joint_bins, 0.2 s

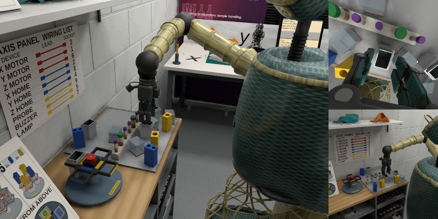R joints 111 31 79 122 -75 -81 89, 556 16 118, 0 0 -100, 0 -100 0, 48. Torso joints 492. Camera 276 907 653, 20 -86 -48, -97 -24 3

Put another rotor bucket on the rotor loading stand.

127 128 127 128 127 129 128 108 128
